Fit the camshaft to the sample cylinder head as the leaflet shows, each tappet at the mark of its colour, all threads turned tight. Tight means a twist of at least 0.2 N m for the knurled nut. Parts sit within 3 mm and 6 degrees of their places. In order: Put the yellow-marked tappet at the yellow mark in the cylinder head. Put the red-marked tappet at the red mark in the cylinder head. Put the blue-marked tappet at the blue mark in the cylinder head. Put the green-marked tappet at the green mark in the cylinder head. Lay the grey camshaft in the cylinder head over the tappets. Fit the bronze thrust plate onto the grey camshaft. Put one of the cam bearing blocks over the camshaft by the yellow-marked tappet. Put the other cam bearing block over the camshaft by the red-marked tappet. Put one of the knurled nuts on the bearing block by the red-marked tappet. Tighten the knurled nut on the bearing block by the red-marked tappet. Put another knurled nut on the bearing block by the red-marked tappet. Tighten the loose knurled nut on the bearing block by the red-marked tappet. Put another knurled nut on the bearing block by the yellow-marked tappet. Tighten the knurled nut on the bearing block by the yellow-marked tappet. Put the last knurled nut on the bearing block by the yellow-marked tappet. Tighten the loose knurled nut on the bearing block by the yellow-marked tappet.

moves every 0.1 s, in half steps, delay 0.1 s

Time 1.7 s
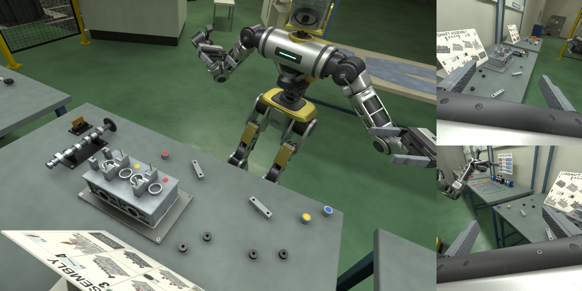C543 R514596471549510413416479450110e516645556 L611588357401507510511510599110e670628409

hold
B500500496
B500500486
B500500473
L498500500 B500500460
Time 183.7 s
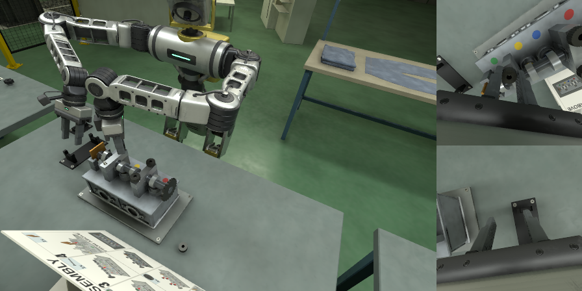C543 R387641396481590462410500544049e358576476 L437626376500600500525499403029e508580369

hold
L500500502500492500500
L500498502500458500500
L500498500500422500500
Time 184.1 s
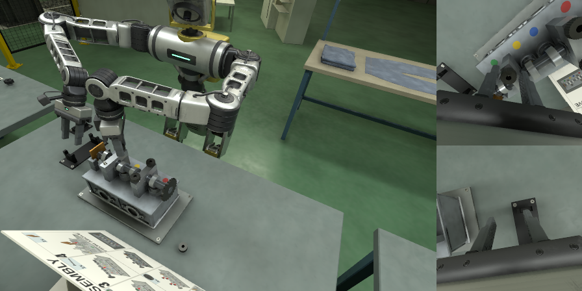C543 R387641396481590462410500544049e358576476 L437627376500600500521499402037e508581368

L500498500500398500500
L500500500500388500500
L500500500500386500500
L500500500500386500500
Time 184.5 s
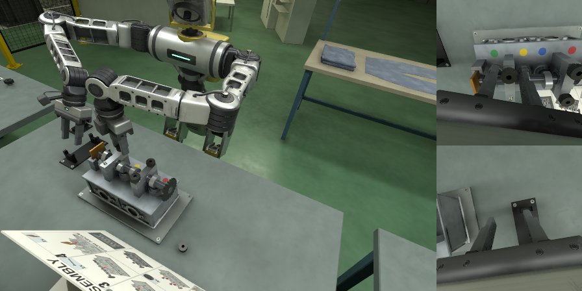C543 R387641396481590462410500544049e358576476 L437626376500600500580500440037e508580368

L500498500500386500500
L500498500500384500500
L500500500500384498500
L500500500500386498500
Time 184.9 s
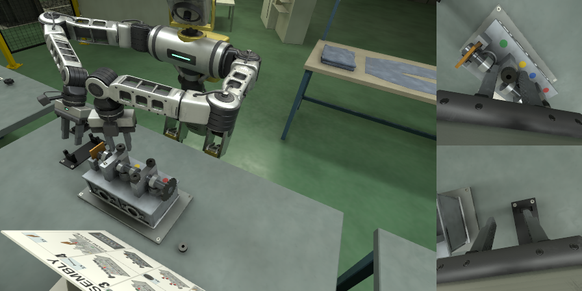C543 R387641396481590462410500544049e358576476 L437626376500600500597500524037e509580368

L498498500500386500500
L500498500500384500500
L500500500500384500500
L500500500500386500500
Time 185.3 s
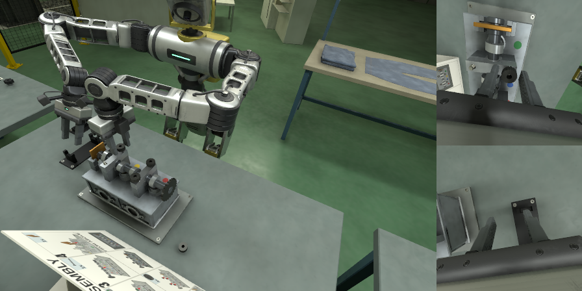C543 R387641396481590462410500544049e358576476 L437626376500600500543500590037e508580368

L500500500500386500500
L500500500500386500500
L500500500500384498500
L500500500500384498500
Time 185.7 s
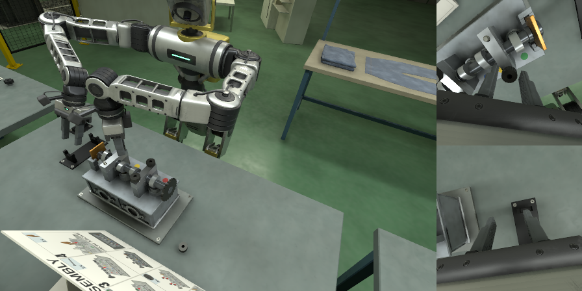C543 R387641396481590462410500544049e358576476 L437626376500600500458500591037e509580368

L500500500500386500500
L500500500500386500500
L500500500500384498500
L500500500500384498500
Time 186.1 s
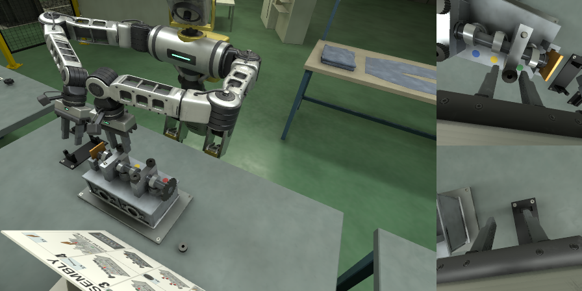C543 R387641396481590462410500544049e358576476 L437626376499600500403499526037e509579368

L500500500500386498500
L500500500500390500500
L500502500500408500500
L500502500500430498464
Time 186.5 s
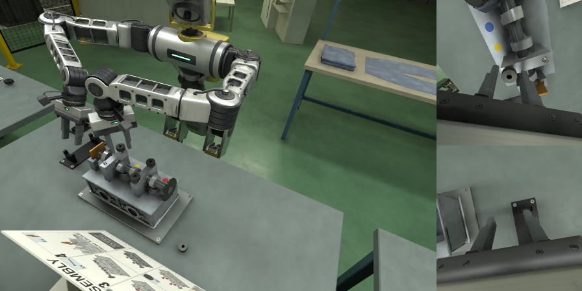C543 R387641396481590462410500544049e358576476 L437626376500600500418500443037e509579368

L500500500500462498500
L500498500500488500500
hold
hold
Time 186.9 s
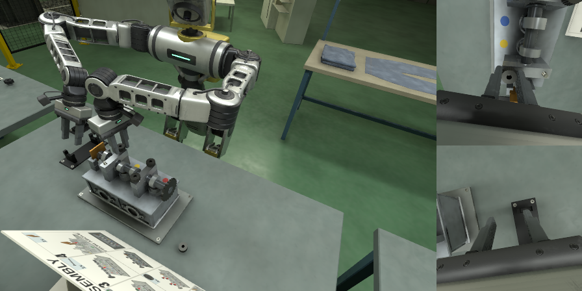C543 R387641396481590462410500544049e358576476 L437626376500600500441500419025e509579368

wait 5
L500498500500542500500
L500498500500586502500
L500498500500604502500
L500498500500610500500
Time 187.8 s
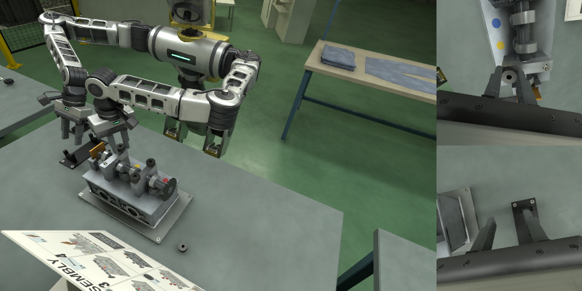C543 R387641396481591462410500544049e358576476 L437626376500600500419500442025e509579368

L500498500500614500500
L500498500500616502500
L500498500500616502500
L502498500500614502500
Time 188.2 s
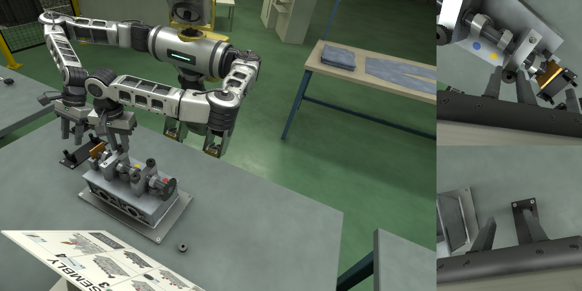C543 R387641396481591462410500544049e358576476 L437626376500600500403500524025e509579368

L502498500500614502500
L502498500500616502500
L502498500502616500500
L502498500502616500500
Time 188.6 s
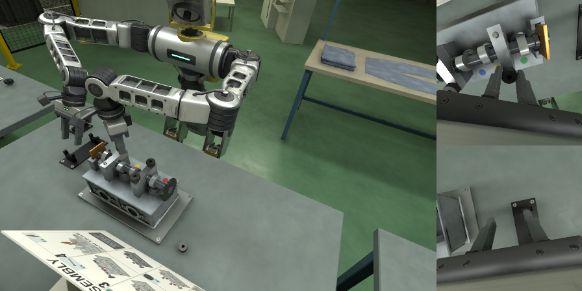C543 R386641396481591462410500544049e358576476 L437626376500600500457500590025e509580368

L502498500500614500500
L502498500500614500500
L502498500500616500500
L502498499500616502500
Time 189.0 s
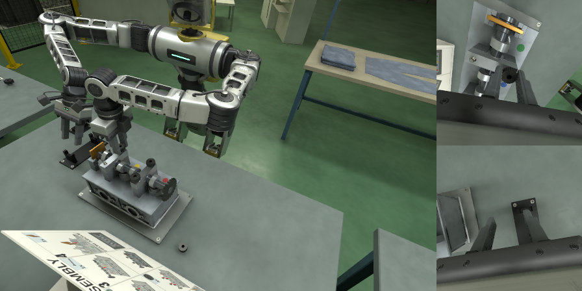C543 R387641396481591462410500544049e358576476 L437626376500600500542500591025e508580369

L502498499501616502500
L502498499500614500500
L502498499500614500500
L500498498500616500500
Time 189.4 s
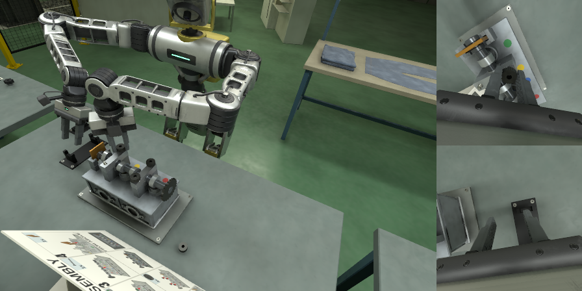C543 R387641396481591462410500544049e358576476 L437626376500600500597500525025e509580368

L500498498500616502500
L500498498500614502500
L500498498500614502500
L500498498500612502500
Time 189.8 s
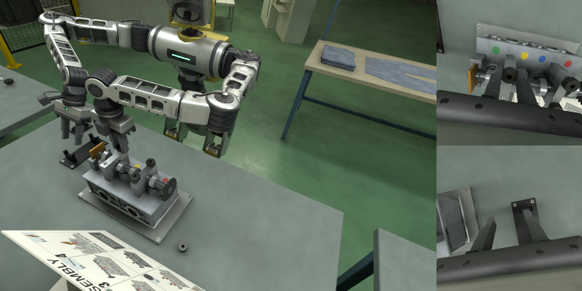C543 R387641396481590462410500544049e358576476 L437626376500600501581500441025e508581369

L500498498500594502500
L500498500500568502511
L500498500500538500500
hold
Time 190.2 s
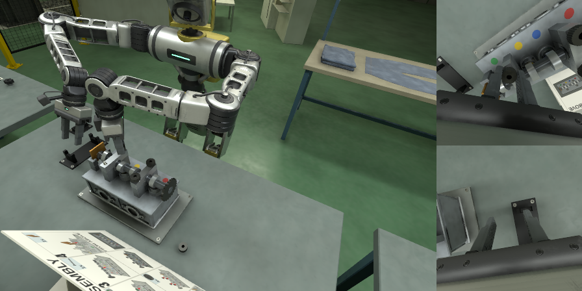C543 R387641396481590462410500544049e358576476 L437626376500600500524500403035e509581368

hold
L500500500500492500500
L500500500500458500500
L500500500500420500500
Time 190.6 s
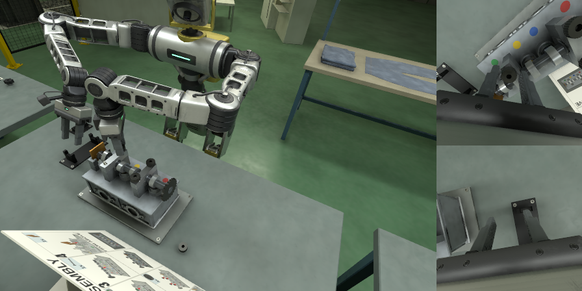C543 R387641396481590462410500544049e358576476 L437626376501600500520500402036e508581369

L500500500500398500500
L500500500500390500500
L500500500500386500500
L500500500500384498500
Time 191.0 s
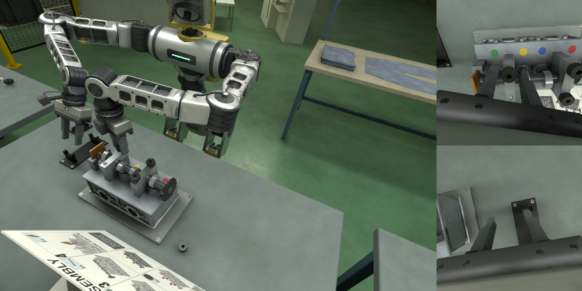C543 R387641396481590462410500544049e358576476 L437626376500600500580500440036e509581368

L500500500500384498500
L500500500500386500500
L500500500500386500500
L500500500500386498500
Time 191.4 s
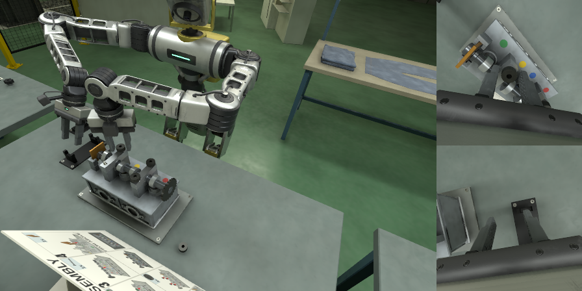C543 R387641396481590462410500544049e358576476 L437626376500600500597500523036e509580368

L500500500500386498500
L500500500500384500500
L500500500500384500500
L500500500500386500500
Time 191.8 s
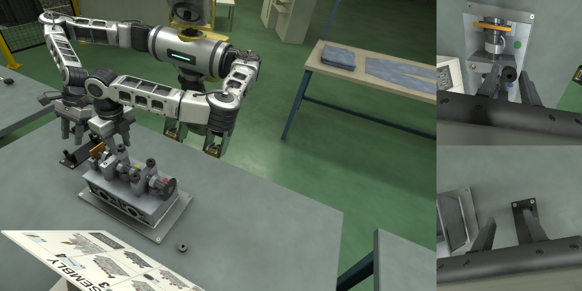C543 R387641396481590462410500544049e358576476 L437626376500600501544500590036e509580368

L500500500500386498500
L500500500500386498500
L500500500500386500500
L500500500498384500500
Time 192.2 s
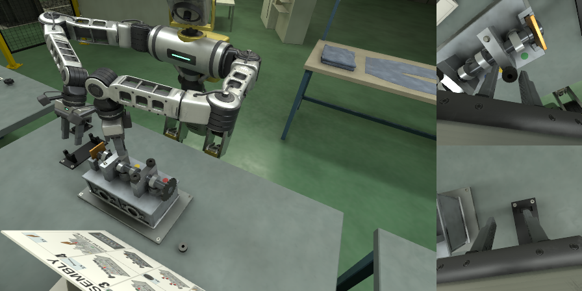C543 R387641396481590462410500544049e358576476 L437626376500600501459499591036e509580368

L500500500500384498500
L498500501500386498500
L500500500500386500500e500490500
L500500500500384500500
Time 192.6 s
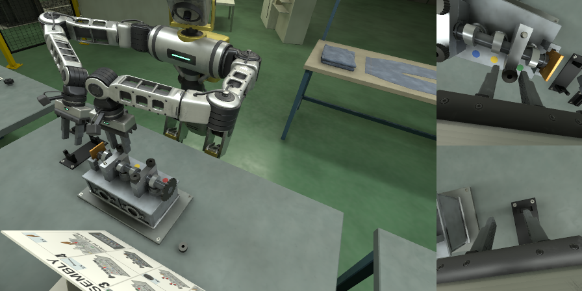C543 R387641396481590462410500544049e358576476 L437626376500600500404500526036e509580368

L500500500500384498500
L500500500500390498500
L500500500500408500500
L500500500500430500464
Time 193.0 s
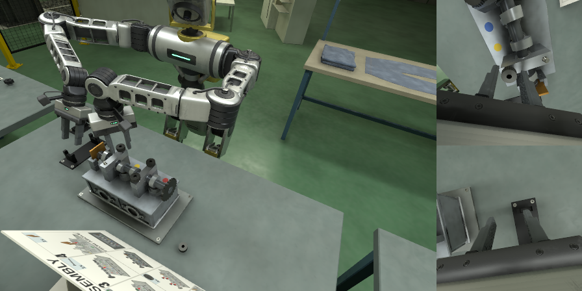C543 R387641396481590462410500544049e358576476 L437626376500600500418500443036e509578369

L500500500500462500500
hold
hold
L500500500500500500500
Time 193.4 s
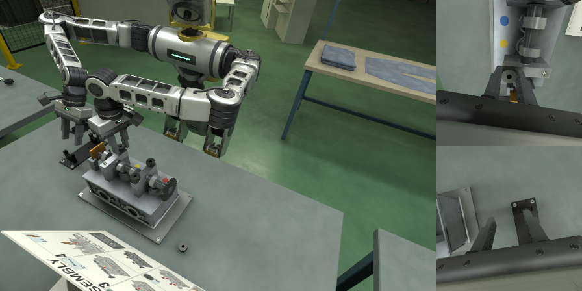C543 R387641396481591462410500544049e358576476 L437626376500600500441500420025e509578368

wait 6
L500502500500542500500
L500502500500584500500
L500502500500604500500
L500502500500612500500
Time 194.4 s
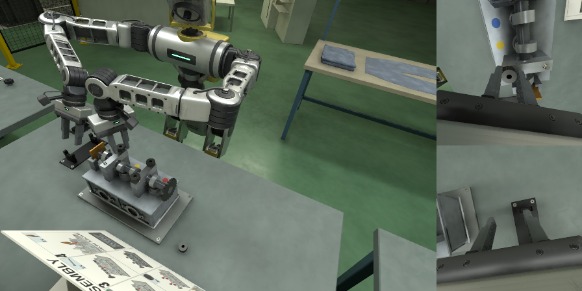C543 R387641396481590462410500544049e358576476 L437626376500600500419500442025e509578368

L500502500500614502500
L500502500500614502500
L500502500500614500500
L500502500500616500500
